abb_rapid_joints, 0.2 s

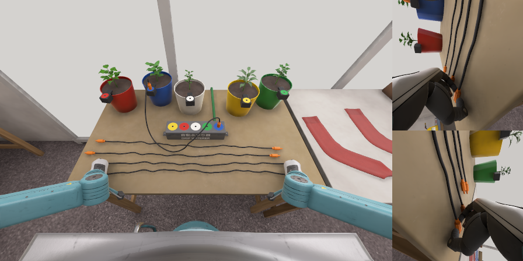R joints 16 60 -62 119 -13 -90 62, 334 -406 1, -7 -64 -76, 99 -11 0, 8, tips 17 30 106, 18 64 108, 6 43 74. L joints 28 63 -76 119 -10 -90 68, 338 407 1, -7 64 -77, -99 -11 0, 8, tips 17 -31 106, 18 -64 108, 6 -44 74. Torso joints 327. Base. Head 0 54. Camera 134 0 593, 59 0 -81, 0 -100 0
T_ROB_R: MoveAbsJ [16.1,60.5,-62.3,119.5,-13.5,-90.0,62.1], vmax, fine, tool0;
T_ROB_R: g_MoveTo 8.4;
T_ROB_R: Set_thumb [17.3,30.2,106.0];
T_ROB_R: Set_index [17.6,64.2,107.6];
T_ROB_R: Set_middle [6.1,43.1,74.2];
T_ROB_L: MoveAbsJ [28.3,62.7,-76.4,119.1,-9.5,-90.4,67.9], vmax, fine, tool0;
T_ROB_L: g_MoveTo 8.1;
T_ROB_L: Set_thumb [17.4,-30.6,106.3];
T_ROB_L: Set_index [17.6,-63.8,107.9];
T_ROB_L: Set_middle [6.2,-43.6,73.8];
Set_torso [326.6];
Set_base [0.0,0.0,0.0];
Set_head [0.0,53.9];

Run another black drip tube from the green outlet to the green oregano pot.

T_ROB_R: MoveAbsJ [16.1,60.4,-62.4,119.4,-13.4,-89.9,62.0], vmax, fine, tool0;
T_ROB_R: g_MoveTo 2.5;
T_ROB_R: Set_thumb [17.4,34.5,106.0];
T_ROB_R: Set_index [17.6,60.0,107.6];
T_ROB_R: Set_middle [6.0,43.2,74.4];
T_ROB_L: MoveAbsJ [28.3,62.7,-76.5,119.0,-9.5,-90.3,67.9], vmax, fine, tool0;
T_ROB_L: g_MoveTo 2.7;
T_ROB_L: Set_thumb [17.4,-34.3,106.3];
T_ROB_L: Set_index [17.7,-58.9,107.9];
T_ROB_L: Set_middle [5.5,-43.6,74.0];
Set_base [0.0,0.2,0.0];
